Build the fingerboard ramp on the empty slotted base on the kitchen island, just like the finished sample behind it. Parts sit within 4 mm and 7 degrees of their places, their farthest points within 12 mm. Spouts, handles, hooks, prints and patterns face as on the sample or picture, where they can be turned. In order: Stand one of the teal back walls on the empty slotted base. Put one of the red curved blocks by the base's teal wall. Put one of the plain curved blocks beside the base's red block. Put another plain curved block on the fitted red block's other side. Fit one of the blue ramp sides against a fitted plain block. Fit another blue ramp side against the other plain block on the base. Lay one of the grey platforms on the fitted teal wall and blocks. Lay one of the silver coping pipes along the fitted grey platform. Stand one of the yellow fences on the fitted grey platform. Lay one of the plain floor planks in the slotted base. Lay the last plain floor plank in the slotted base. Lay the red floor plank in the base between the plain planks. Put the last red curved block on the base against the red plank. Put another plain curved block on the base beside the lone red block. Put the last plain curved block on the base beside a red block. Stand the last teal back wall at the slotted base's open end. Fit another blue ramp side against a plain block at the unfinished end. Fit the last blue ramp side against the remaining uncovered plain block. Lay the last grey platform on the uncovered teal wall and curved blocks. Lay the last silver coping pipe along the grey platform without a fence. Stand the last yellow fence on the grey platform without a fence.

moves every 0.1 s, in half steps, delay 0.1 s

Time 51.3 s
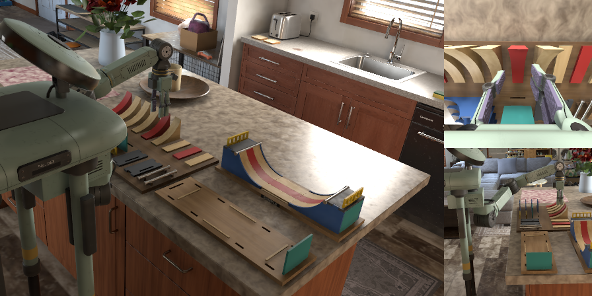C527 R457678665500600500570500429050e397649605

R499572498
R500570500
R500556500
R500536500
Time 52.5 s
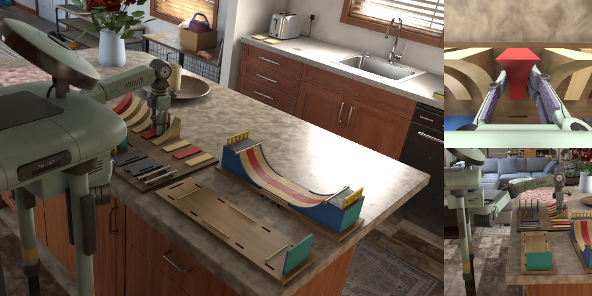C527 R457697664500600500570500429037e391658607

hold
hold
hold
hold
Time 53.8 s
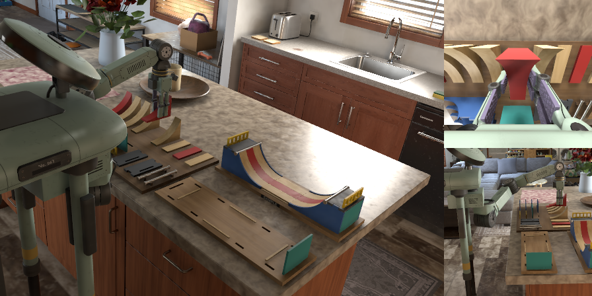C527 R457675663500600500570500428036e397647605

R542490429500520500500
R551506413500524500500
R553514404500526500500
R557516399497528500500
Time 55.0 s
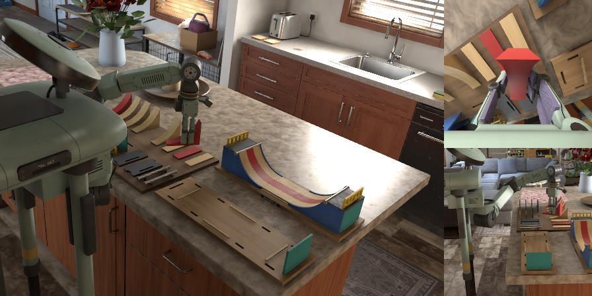C527 R488677609499600500524500403036e403645605

R556512404497526500500
R558514403497526500500e566500509
R557514401500528500500
R557514401499528498500
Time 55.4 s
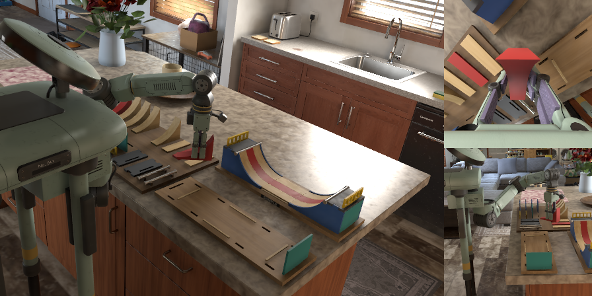C527 R500680589499600500505500400036e415643606

R555514403499528498500
R557514401499528498500
R558514400499528498500
R556512404500526500500
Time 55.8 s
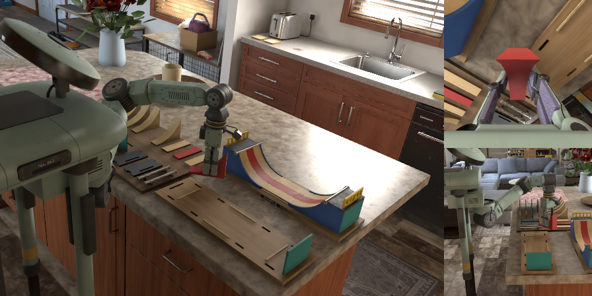C527 R512683568500600500484500401036e432642605

R556512404499526498500e600514481
R556512404499528498500e607532481
R556514404499528498500e604526469
R557514401500528500500
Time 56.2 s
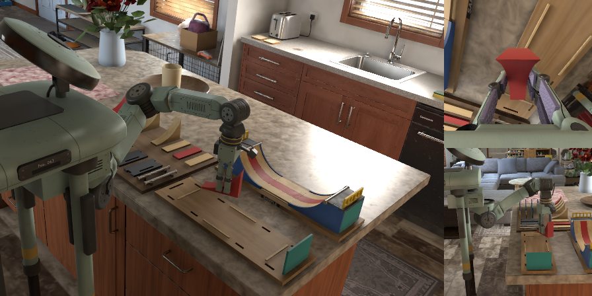C527 R523686548500600500466500406036e452644601

R557514401500528500500
R555512403499528498500
R557514401499528498500
R558514403499526498500
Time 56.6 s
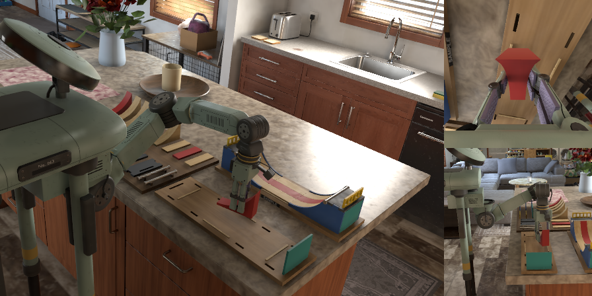C527 R535689528499600500447500415036e472645590

R554512408499526498500
R550510416499524498500
R537508438499518498500
R525506459499512498500
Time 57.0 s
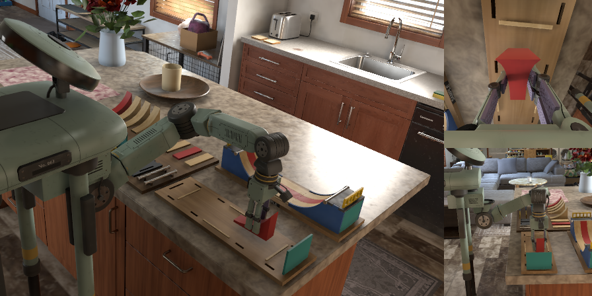C527 R546691508499600500433500426036e488646575

R513502483
hold
hold
hold
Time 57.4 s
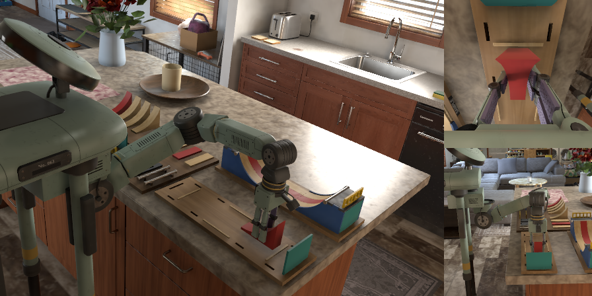C527 R549692503500600500429500430036e491647570

R500508500
R499518498
R499522498
R502518499
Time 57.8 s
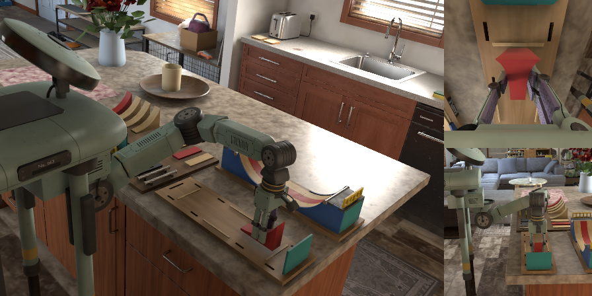C527 R549694503500600500429500430036e491648571

R503512500
R500506500502500499510
R500502500502500499509
R500500500
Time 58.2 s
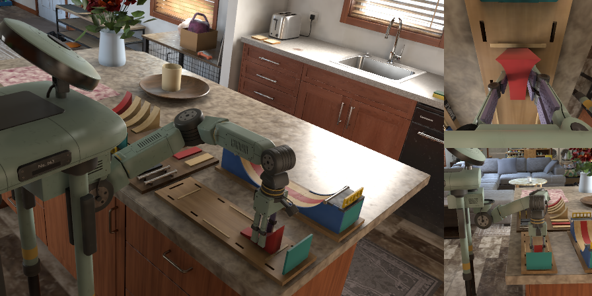C527 R549697503500600500429500430038e492649571

hold
hold
hold
R500484500
R498466501
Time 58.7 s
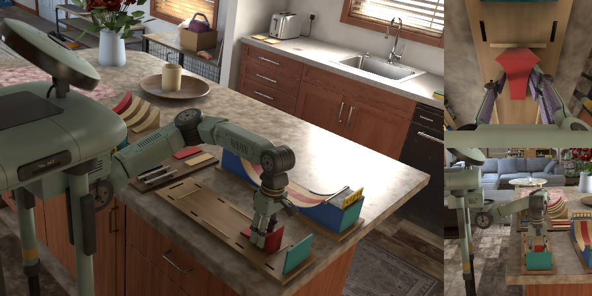C527 R549697503500600501429501430045e492649571

R496440505
R491430514500496500505
R480440537500488500500
R468464561500480500500
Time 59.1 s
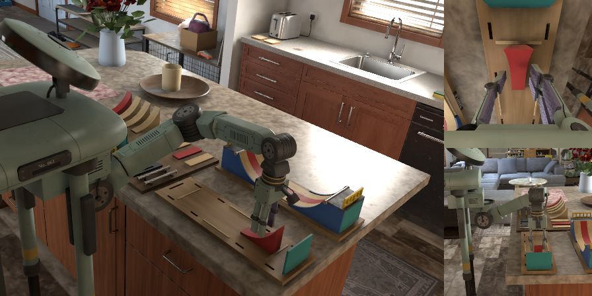C527 R548686504500600500429501429046e490644570

R455484585500476500500
R447492596498472501500
R444496603498468501500
R442496604501468502500
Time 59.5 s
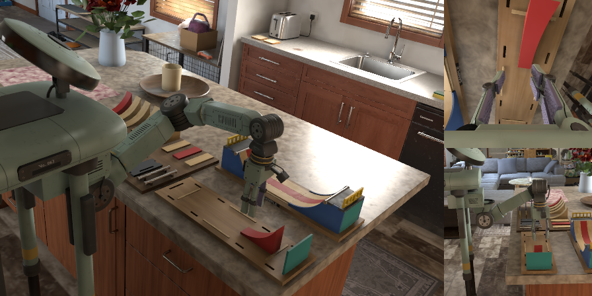C527 R540681519501600500442500419050e478641582

R446496602501470502500
R442496604501468502500e414508558
R444496603500468503500
R444498603501468502500
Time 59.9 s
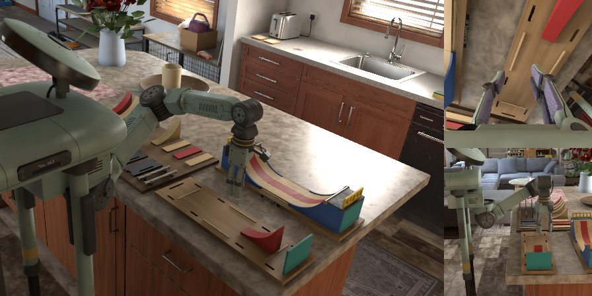C527 R528680541501600500462500408050e460641596

R446498602501470502500
R445496605500470500500
R444496603498470501500
R444496606501468502500
